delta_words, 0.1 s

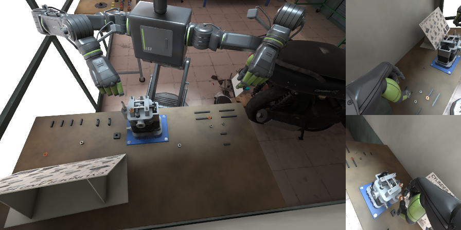R -184 450 395, 5 100 1, 57 -2 -82, 5, tips 17 31 106, 18 59 108, 7 44 67, -10 42 60, -22 40 54. L 255 407 421, -24 97 7, 32 2 95, 17, tips 15 -24 125, 15 -69 125, 6 -43 75, -10 -40 66, -21 -39 60. Base. Camera 1498, 3 83 55, 100 -3 0

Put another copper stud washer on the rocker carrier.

R right 28 up 5 near 1 ccw 2 close 2t500501499i500498499m500500500r500500499l500500500 L right 0 open 1t500499499i500500500m500500500r500500500l500500500 B500500500
